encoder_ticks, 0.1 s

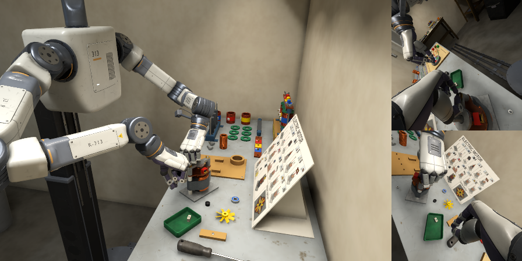R joints 34 64 -57 127 43 -57 32, 441 -202 178, -2 -1 -100, 86 50 -2, 0, tips 13 38 123, 19 48 125, 7 44 68, -10 41 61, -21 40 55. L joints 44 25 -63 98 74 -69 -48, 440 -19 137, 7 -2 -100, 24 97 0, 0, tips 18 -35 106, 18 -56 108, 7 -43 68, -9 -40 60, -21 -39 54. Torso joints 904. Base. Camera 668 -846 644, -22 89 -39, 97 24 -1
2437,2773,1403,3493,2541,1400,2412,0,13,38,123,19,48,125,7,44,68,-10,41,61,-21,40,55,2544,2331,1332,3162,2886,1265,1496,0,18,-35,106,18,-56,108,7,-43,68,-9,-40,60,-21,-39,54,904,0,0,2048

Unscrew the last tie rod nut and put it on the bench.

2438,2772,1403,3494,2540,1398,2413,0,14,42,122,19,51,125,7,44,68,-10,41,61,-21,40,55,2515,2349,1341,3213,2791,1302,1646,0,18,-40,104,20,-50,105,7,-43,66,-10,-40,59,-21,-39,53,904,0,0,2048
